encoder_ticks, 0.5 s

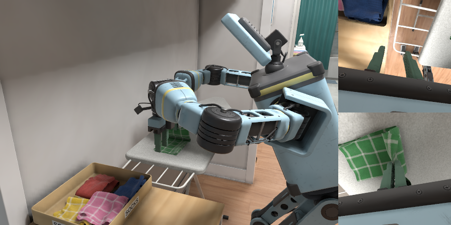R joints 121 13 -94 81 -85 93 -106, 525 -41 961, -3 -10 -99, -10 -99 10, 4. L joints 132 58 -96 108 100 -94 40, 478 306 1028, 1 -1 -100, -15 -99 1, 41. Torso joints 418. Base. Camera 179 1155 1466, 29 -90 -33, -95 -30 -1
3420,2190,973,2971,1082,3111,846,4,3547,2713,957,3272,3189,979,2508,41,418,0,0,2048

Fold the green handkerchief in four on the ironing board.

3412,2037,949,2809,1076,3153,833,1,3546,2713,957,3273,3189,979,2508,41,418,0,0,2048
